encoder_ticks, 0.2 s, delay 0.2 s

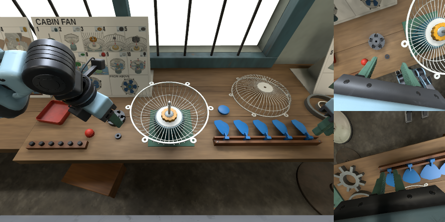R joints 127 80 -103 104 -89 86 -156, 438 -478 862, -5 0 -100, 1 100 0, 22. L joints 117 49 -85 124 81 -84 -136, 459 171 902, 19 -12 -97, -52 -86 0, 66. Torso joints 368. Base. Head 0 52. Camera 203 0 1262, 62 0 -79, 0 -100 0
3494,2960,874,3233,1035,3031,278,22,3374,2609,1081,3464,2965,1098,504,66,368,0,0,2048,2048,2640

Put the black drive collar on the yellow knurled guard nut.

3495,2960,874,3233,1035,3031,278,22,3293,2631,1041,3469,2861,1164,498,66,368,0,0,2048,2048,2640
